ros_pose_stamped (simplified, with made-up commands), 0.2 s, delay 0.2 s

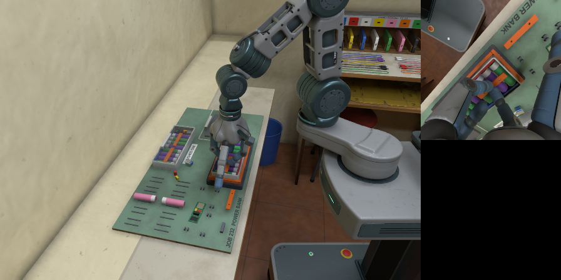R 440 -62 63, 2 -1 -100, 97 -24 3, 0, tips 0 -7 157, 126 0 136, 0 9 156, -20 0 125. Base. Camera 458 687 686, 4 -81 -59, -100 -2 -3
pose: {position: {x: 0.4395, y: -0.0622, z: 0.0634}, orientation: {x: 0.788, y: 0.616, z: 0.006, w: 0.011}}
gripper: {position: 0.0000}
thumb: {thumb_x: 0.0000, thumb_y: -0.0071, thumb_z: 0.1570}
index: {index_x: 0.1262, index_y: 0.0000, index_z: 0.1356}
middle: {middle_x: 0.0000, middle_y: 0.0089, middle_z: 0.1565}
ring: {ring_x: -0.0203, ring_y: 0.0000, ring_z: 0.1249}
base: {forward: 0.0000, left: 0.0000, turn_left: 0.000}

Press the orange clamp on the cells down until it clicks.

pose: {position: {x: 0.4394, y: -0.0631, z: 0.0610}, orientation: {x: 0.788, y: 0.616, z: 0.005, w: 0.010}}
thumb: {thumb_x: 0.0000, thumb_y: -0.0075, thumb_z: 0.1553}
index: {index_x: 0.1261, index_y: 0.0000, index_z: 0.1359}
middle: {middle_x: 0.0000, middle_y: 0.0038, middle_z: 0.1543}
ring: {ring_x: -0.0203, ring_y: 0.0000, ring_z: 0.1252}
base: {forward: 0.0001, left: 0.0000, turn_left: 0.000}
